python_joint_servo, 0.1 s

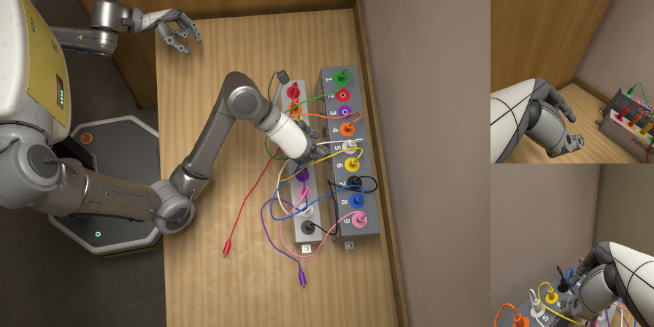R joints 29 12 -29 107 -30 -105 104, 669 -213 292, 59 4 -80, 28 -95 16, 12, tips 15 30 134, 16 71 136, 7 46 76, -11 43 71. L joints -31 12 -28 132 -21 -35 91, 415 156 161, 54 -67 -50, -78 -63 0, 12, tips 15 -30 134, 17 -71 135, 7 -47 80, -11 -44 71. Torso joints 855. Base. Camera 443 -519 1460, 4 24 -97, 98 -18 -1
right.servo_j([0.510, 0.211, -0.501, 1.869, -0.528, -1.833, 1.811])
right.gripper.move(0.012)
right.move_thumb(0.015, 0.030, 0.134)
right.move_index(0.016, 0.071, 0.136)
right.move_middle(0.007, 0.046, 0.076)
right.move_ring(-0.011, 0.043, 0.071)
left.servo_j([-0.545, 0.212, -0.495, 2.308, -0.359, -0.610, 1.580])
left.gripper.move(0.012)
left.move_thumb(0.015, -0.030, 0.134)
left.move_index(0.017, -0.071, 0.135)
left.move_middle(0.007, -0.047, 0.080)
left.move_ring(-0.011, -0.044, 0.071)
torso.move(0.855)
base.move(0.000, 0.000, 0.000)

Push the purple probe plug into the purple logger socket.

right.servo_j([0.431, 0.349, -0.434, 2.033, -0.369, -1.788, 1.624])
right.move_middle(0.007, 0.046, 0.078)
left.servo_j([-0.545, 0.211, -0.495, 2.306, -0.361, -0.609, 1.580])
left.move_thumb(0.015, -0.031, 0.134)
left.move_middle(0.007, -0.047, 0.079)
left.move_ring(-0.011, -0.044, 0.072)
